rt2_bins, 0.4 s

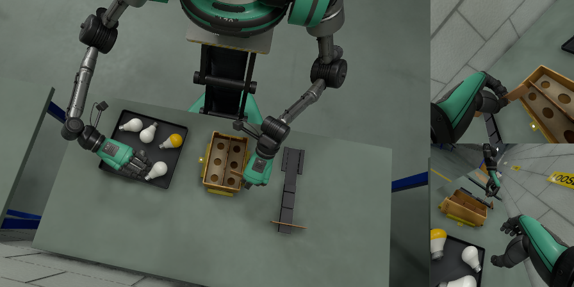R 492 -203 1030, 10 36 -93, 24 90 37, 64, tips 15 7 125, 21 86 126, 4 87 125, -12 87 122, -28 89 109. L 465 151 1000, 5 -1 -100, -98 20 -5, 0, tips 15 -41 124, 24 -54 125, 7 -54 125, -10 -43 56, -22 -42 51. Base. Camera 651 85 1941, -28 -6 -96, -20 98 -1

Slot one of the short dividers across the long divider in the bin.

0 128 128 128 128 128 128 85 128 128 128 128 128 128 128 128 128 128 128 128 128 128 128 110 75 118 127 124 114 255 128 128 128 128 128 128 128 128 128 128 128 128 128 128 128 128 128 128
